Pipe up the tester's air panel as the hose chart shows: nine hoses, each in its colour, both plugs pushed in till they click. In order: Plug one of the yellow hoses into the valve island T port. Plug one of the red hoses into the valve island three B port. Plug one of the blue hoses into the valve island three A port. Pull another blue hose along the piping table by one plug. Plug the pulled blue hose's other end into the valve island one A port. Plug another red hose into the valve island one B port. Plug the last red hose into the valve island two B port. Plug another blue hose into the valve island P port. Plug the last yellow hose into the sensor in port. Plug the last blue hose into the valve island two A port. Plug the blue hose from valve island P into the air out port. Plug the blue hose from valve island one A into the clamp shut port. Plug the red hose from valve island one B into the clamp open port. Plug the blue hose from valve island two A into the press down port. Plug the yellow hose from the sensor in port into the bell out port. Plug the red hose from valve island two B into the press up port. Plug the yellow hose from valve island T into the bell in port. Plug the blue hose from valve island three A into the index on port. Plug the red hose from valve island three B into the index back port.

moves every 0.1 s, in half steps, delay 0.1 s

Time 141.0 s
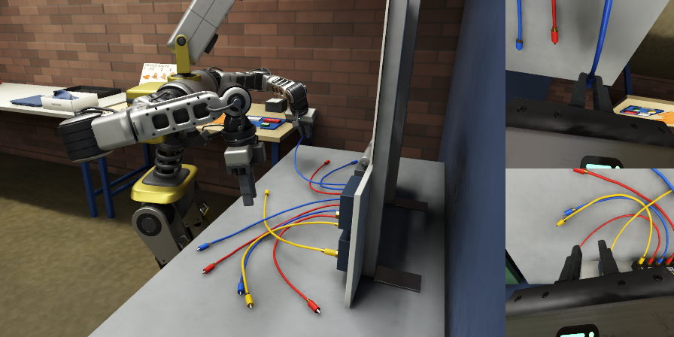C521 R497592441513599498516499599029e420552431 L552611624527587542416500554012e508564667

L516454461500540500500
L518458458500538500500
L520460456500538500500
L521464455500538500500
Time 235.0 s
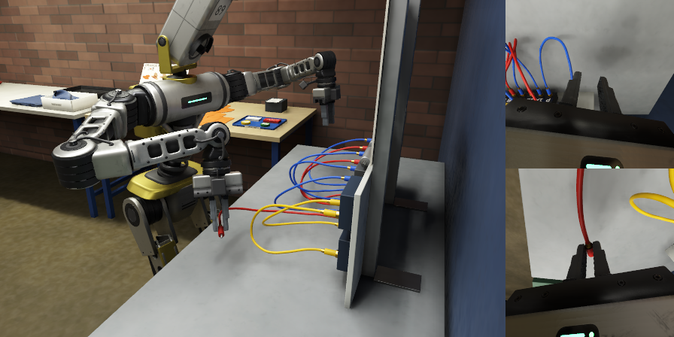C521 R480613456505596472598500519013e416566436 L566591590510599491565500576028e526560654

R527464606507474501500e579460510
R529464604507474501500e579448516 Le499496502
R538462594504470501500e583454524
R551462579501466498500
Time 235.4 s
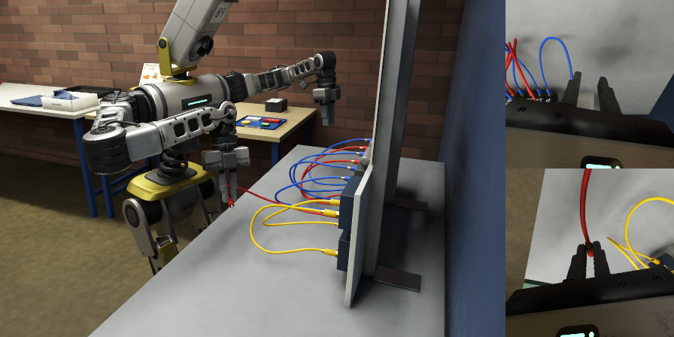C521 R486605478509597477593500536013e434556439 L566591590510599491565500576028e526560654

R565466553498464496500
R577466527497464492500
R581472504494464489500
R583476490489466488500
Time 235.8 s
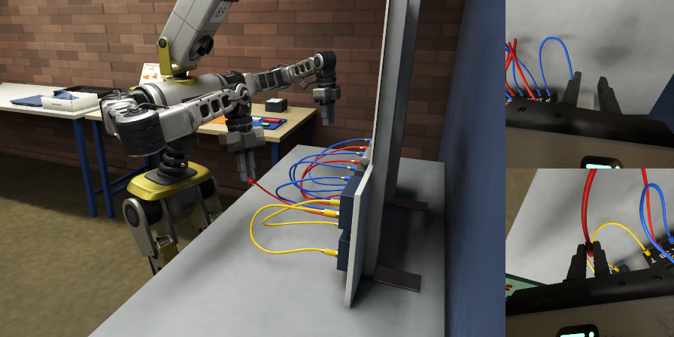C521 R498599487516596479582499557013e444553443 L566591590510599491565500576028e526561654

R587476482488466487500
R588476478489466485500e516484512
R586476477491466487500
R586476477489466488500e519502511
